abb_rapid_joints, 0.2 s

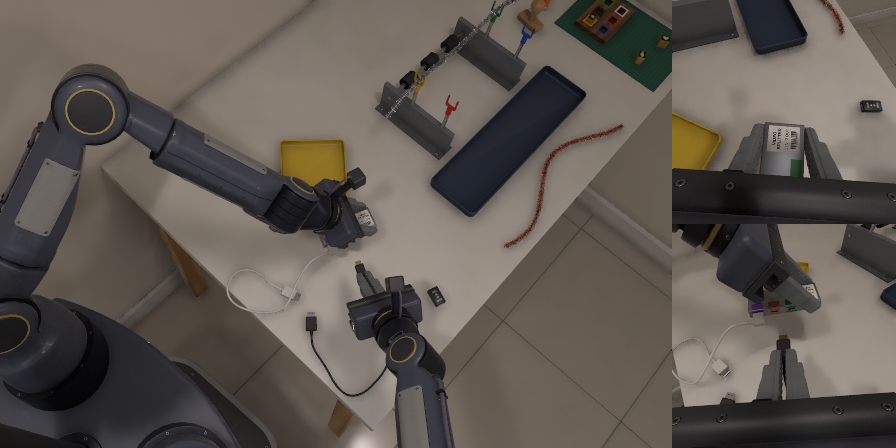R joints 63 47 62 115 -20 20 116, 491 -167 119, 43 68 -60, 84 -54 0, 4. L joints -10 57 29 91 85 -33 69, 585 -91 107, 57 -30 -76, -47 -88 0, 41. Torso joints 499. Camera 146 -309 1158, 35 22 -91, 63 -77 6
T_ROB_R: MoveAbsJ [63.5,47.0,61.5,114.7,-20.2,19.8,116.4], vmax, fine, tool0;
T_ROB_R: g_MoveTo 3.7;
T_ROB_L: MoveAbsJ [-9.7,57.2,28.8,91.2,84.6,-33.3,69.2], vmax, fine, tool0;
T_ROB_L: g_MoveTo 41.2;
Set_torso [498.8];

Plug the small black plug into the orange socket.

T_ROB_R: MoveAbsJ [59.2,49.8,60.2,111.3,-21.1,22.9,115.1], vmax, fine, tool0;
T_ROB_R: g_MoveTo 0.0;
T_ROB_L: MoveAbsJ [-9.7,57.2,28.8,91.2,84.7,-33.4,69.2], vmax, fine, tool0;
T_ROB_L: g_MoveTo 31.6;
